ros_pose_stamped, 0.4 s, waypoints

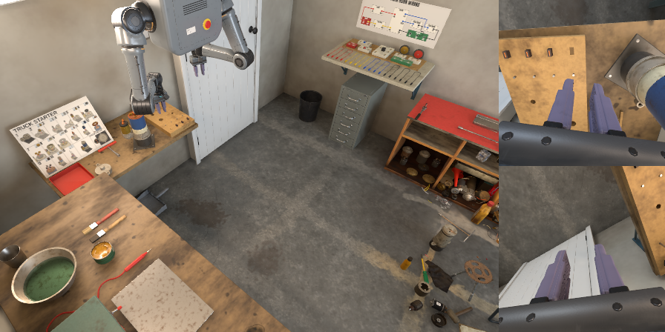R 250 -264 276, 0 0 -100, 34 94 0, 35. L 230 79 181, 0 1 -100, 24 97 1, 24. Base. Camera -1151 902 1266, 45 -54 -72, -76 -65 1
right_pose: {position: {x: 0.2502, y: -0.2640, z: 0.2763}, orientation: {x: 0.173, y: 0.985, z: 0.000, w: 0.002}}
right_gripper: {position: 0.0345}
left_pose: {position: {x: 0.2302, y: 0.0787, z: 0.1810}, orientation: {x: -0.119, y: -0.993, z: -0.004, w: 0.002}}
left_gripper: {position: 0.0238}
base: {forward: 0.0000, left: 0.0000, turn_left: 0.000}

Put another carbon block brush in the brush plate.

right_pose: {position: {x: 0.2502, y: -0.2643, z: 0.2764}, orientation: {x: 0.173, y: 0.985, z: 0.000, w: 0.002}}
left_pose: {position: {x: 0.1963, y: 0.0110, z: 0.0930}, orientation: {x: -0.023, y: -1.000, z: -0.002, w: 0.002}}
base: {forward: 0.0001, left: 0.0002, turn_left: 0.000}
